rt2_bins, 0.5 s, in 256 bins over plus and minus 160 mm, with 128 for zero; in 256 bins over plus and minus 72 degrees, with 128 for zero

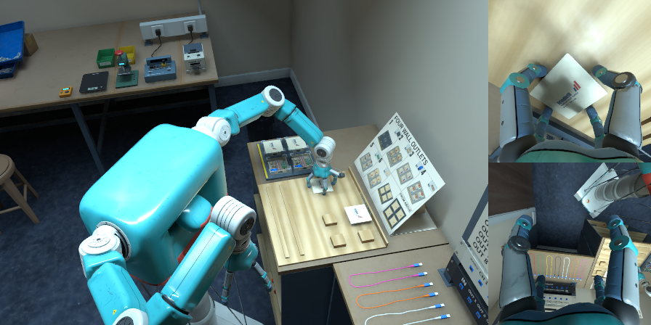R 382 -172 1314, 0 0 -100, 0 100 0, 126, tips 0 -73 123, 72 0 123, 0 72 123, -72 0 123. L 321 605 843, 0 0 -100, 56 -83 0, 89, tips 0 51 123, 51 0 123, 0 -51 123, -51 0 123. Base. Camera 682 -598 2170, -38 62 -69, 88 47 -7

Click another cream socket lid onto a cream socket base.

0 128 128 128 128 128 128 0 128 128 128 128 128 128 128 128 128 128 128 128 146 85 128 128 128 131 75 128 128 128 128 128 128 128 128 128 128 128 128 128 128 128
